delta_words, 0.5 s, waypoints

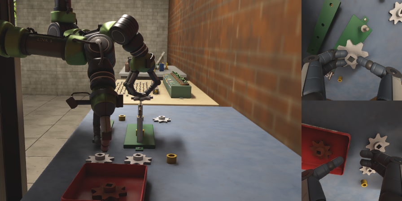R -108 252 704, 0 100 -1, -25 1 97, 35, tips 0 -27 129, 12 26 130, -12 25 131. L -25 183 1045, 0 100 0, 86 0 51, 18, tips 0 18 128, 12 -17 131, -12 -17 131. Base. Camera 320, 0 18 98, 100 -2 0

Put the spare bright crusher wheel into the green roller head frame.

R left 13 down 3 away 53 ccw 25 close 1t500500500i500500500m500500500 L left 5 down 9 near 2 ccw 1 close 14t500493498i500509495m500508495 B500500500
